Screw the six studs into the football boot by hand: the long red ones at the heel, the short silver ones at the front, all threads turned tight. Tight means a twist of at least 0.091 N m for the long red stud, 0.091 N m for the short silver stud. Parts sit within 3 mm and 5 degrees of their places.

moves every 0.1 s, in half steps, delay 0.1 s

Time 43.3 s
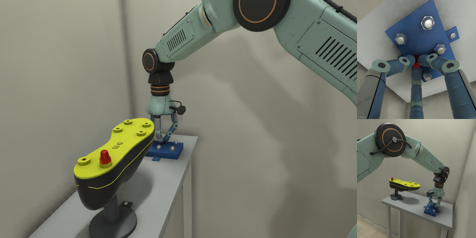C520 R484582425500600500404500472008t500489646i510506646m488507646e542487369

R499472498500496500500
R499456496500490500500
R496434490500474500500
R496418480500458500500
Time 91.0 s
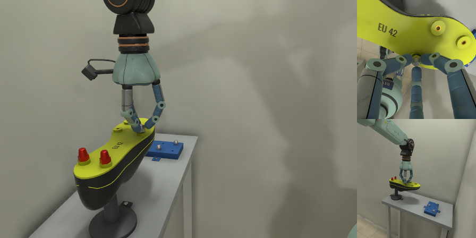C520 R478547366500600500511500599017t500484646i514509646m486508646e557462336

R500500500500384500500t500499501
R500500500502382499500
R500500500502380499500
R500500500499382498500
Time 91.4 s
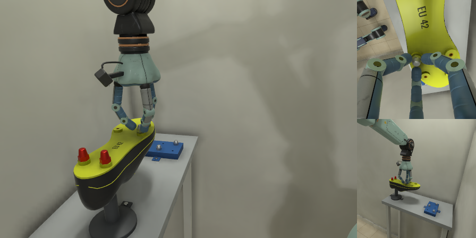C520 R478547366500600500429500570019t500483647i515509646m485508647e557462336

R500500500499384498500
R498500501500382500500
R500500500500380500500
R500500500500382500500
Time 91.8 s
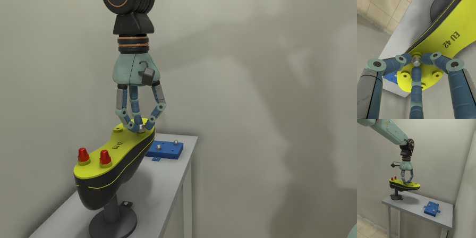C520 R478547366500600500401500488019t500483647i515509646m485508647e557462336

R500500500500384500500
R500500500502382499500
R500500500502382499500
R499500498500382500500
